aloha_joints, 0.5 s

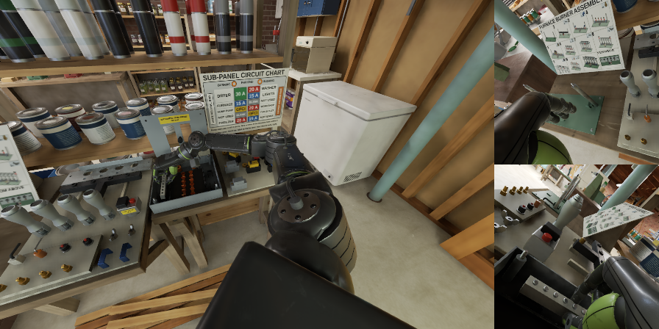R joints 59 64 -65 81 121 -40 -54, 570 -315 886, 25 25 -94, 65 67 35, 2, tips 16 35 124, 16 59 125, 7 45 62, -10 43 56, -22 41 51. L joints 102 30 -68 84 67 -96 49, 574 138 1146, 0 0 -100, -100 0 0, 96, tips 15 12 123, 21 -106 124, 4 -106 125, -13 -107 122, -28 -104 102. Torso joints 377. Base. Head -61 40. Camera 64 -76 1356, 37 -67 -64, -88 -48 0
[1.772, 0.524, -1.181, 1.474, 1.174, -1.678, 0.854, 1.00, 0.015, 0.012, 0.123, 0.021, -0.106, 0.124, 0.004, -0.106, 0.125, -0.013, -0.107, 0.122, -0.028, -0.104, 0.102, 1.028, 1.124, -1.127, 1.417, 2.107, -0.698, -0.937, 0.03, 0.016, 0.035, 0.124, 0.016, 0.059, 0.125, 0.007, 0.045, 0.062, -0.010, 0.043, 0.056, -0.022, 0.041, 0.051, 0.377, 0.000, 0.000, 0.000, -1.066, 0.697]

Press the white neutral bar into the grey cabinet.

[1.773, 0.524, -1.181, 1.476, 1.174, -1.679, 0.856, 1.00, 0.015, 0.012, 0.123, 0.021, -0.106, 0.124, 0.004, -0.106, 0.125, -0.013, -0.107, 0.122, -0.028, -0.104, 0.102, 1.140, 1.028, -1.195, 1.294, 1.966, -0.813, -0.847, 0.00, 0.017, 0.048, 0.120, 0.018, 0.048, 0.121, 0.007, 0.045, 0.062, -0.010, 0.043, 0.056, -0.021, 0.041, 0.052, 0.377, 0.000, 0.000, 0.000, -1.066, 0.697]
